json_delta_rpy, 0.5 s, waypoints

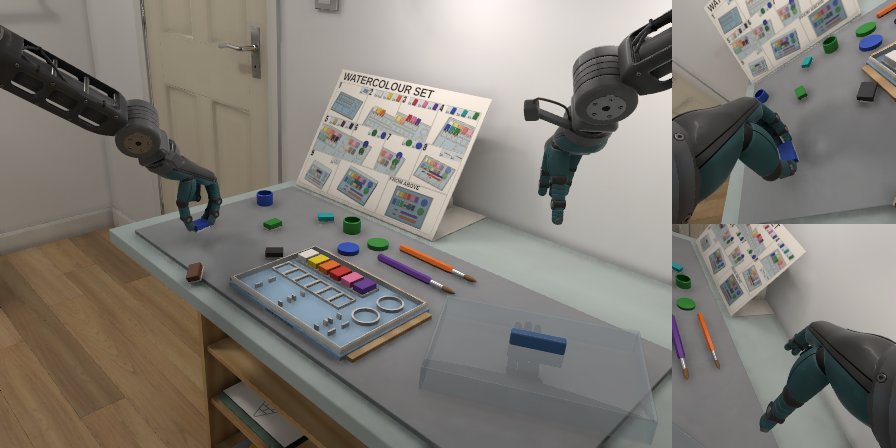R 286 -308 179, -1 0 -100, 99 14 -1, 96, tips 15 -12 123, 21 106 124, 4 106 125, -13 107 122. L 278 304 51, 0 0 -100, -96 28 0, 27, tips 15 -26 124, 24 -68 125, 6 -68 125, -10 -40 61. Base. Camera -618 -257 507, 87 28 -41, 32 -95 3

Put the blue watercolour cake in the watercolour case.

{"right": {"position": {"x": -0.1, "y": -0.8, "z": 0.1}, "rotation": {"roll": -0.1, "pitch": 0.0, "yaw": 0.0}}, "left": {"position": {"x": -36.6, "y": -119.5, "z": 12.3}, "rotation": {"roll": 0.2, "pitch": 0.0, "yaw": -7.9}, "grip": 0.13, "thumb": {"thumb_x": 1.2, "thumb_y": -13.9, "thumb_z": -3.1}, "index": {"index_x": -1.1, "index_y": 7.4, "index_z": -2.0}, "middle": {"middle_x": -0.3, "middle_y": 5.5, "middle_z": -2.0}, "ring": {"ring_x": 0.0, "ring_y": -1.4, "ring_z": -4.2}}, "base": {"forward": 0.0, "left": 0.1, "turn_left": 0.0}}
